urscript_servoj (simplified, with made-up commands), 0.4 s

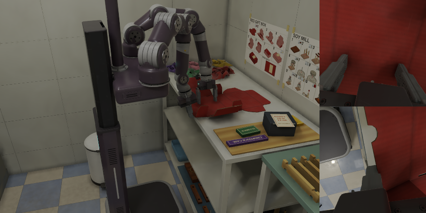R joints -47 54 34 99 49 -16 -91, 305 4 4, 20 -9 -97, 98 -1 21, 0. L joints -5 57 31 78 42 18 -126, 452 109 17, 0 -21 -98, -100 1 0, 94. Torso joints 826. Base. Camera -213 -1230 768, 24 85 -47, 96 -29 -3
right: servoj([-0.8177, 0.9391, 0.5939, 1.7224, 0.8612, -0.2830, -1.5862])
right: rq_move(255)
left: servoj([-0.0854, 0.9884, 0.5360, 1.3638, 0.7308, 0.3143, -2.1956])
left: rq_move(1)
set_torso([0.826])
set_base([0.000, 0.000, 0.0000])

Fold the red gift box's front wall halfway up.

right: servoj([-0.7753, 0.8945, 0.4565, 1.8512, 0.9795, -0.2625, -1.7526])
left: servoj([-0.0840, 1.0100, 0.5334, 1.3475, 0.7304, 0.3201, -2.1959])
left: rq_move(0)
set_base([0.000, 0.000, -0.0004])
